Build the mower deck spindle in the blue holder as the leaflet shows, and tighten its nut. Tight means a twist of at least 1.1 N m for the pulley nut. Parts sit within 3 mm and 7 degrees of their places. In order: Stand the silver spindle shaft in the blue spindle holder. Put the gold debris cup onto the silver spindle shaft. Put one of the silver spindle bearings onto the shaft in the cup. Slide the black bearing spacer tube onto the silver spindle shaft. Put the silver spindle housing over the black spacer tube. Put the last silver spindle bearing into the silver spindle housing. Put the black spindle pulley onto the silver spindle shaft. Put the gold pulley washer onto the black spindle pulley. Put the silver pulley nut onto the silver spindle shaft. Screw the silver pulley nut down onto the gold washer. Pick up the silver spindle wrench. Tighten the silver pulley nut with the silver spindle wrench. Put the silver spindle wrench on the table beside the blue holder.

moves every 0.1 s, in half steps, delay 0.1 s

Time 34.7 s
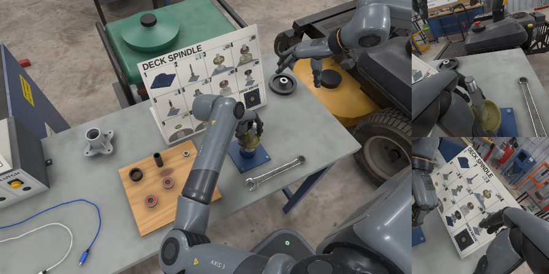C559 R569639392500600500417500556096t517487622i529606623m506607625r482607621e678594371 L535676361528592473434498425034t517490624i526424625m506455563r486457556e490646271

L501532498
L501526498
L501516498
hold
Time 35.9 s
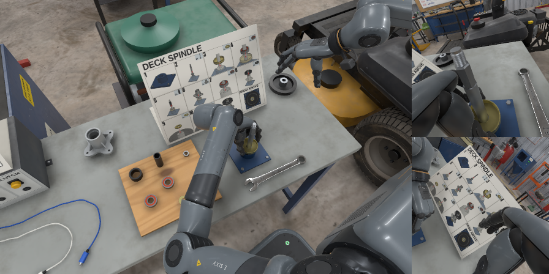C559 R569639392500600500417500556096t517487622i529606623m506607625r482607621e678594371 L535684361528592473434498425037t517492624i526421625m506455563r486457556e491648270

Lt500507500i501489500m500501505r500501504
Lt500506500m500500506r500503506
Lt500502500m500500506r500502508
Lm500500506
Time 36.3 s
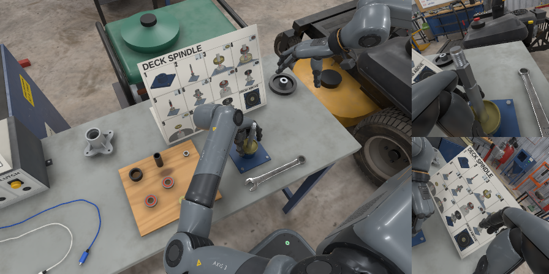C559 R569639392500600500417500556096t517487622i529606623m506607625r482607621e678594371 L535684361528592473434498425047t517498624i527412625m506456567r487459560e491648270

L489488510m500501505r500500504
L471474524m500501504
L454462531
L444454529498496499500
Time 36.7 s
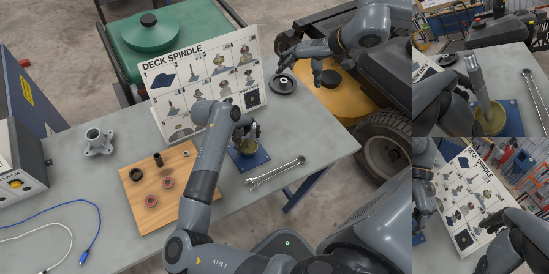C559 R569639392500600500417500556096t517487622i529606623m506607625r482607621e678594371 L532682364528592473434498425047t517498624i527410625m506456574r487460566e491647273

L439452511498484499500
L436454485500472500500e469480459
L437464465498466499500e468488436
L438476459498464499500
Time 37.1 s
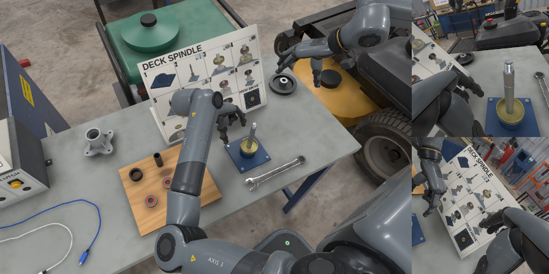C559 R569639393500600500417500556096t517487622i529606623m506607625r482607621e678594371 L519672366531592476443498418047t517498624i527410625m506456575r487460566e486641271

L440488458498464499500
L439496460499462497500
L438500459499462497500
L438502457496464498500
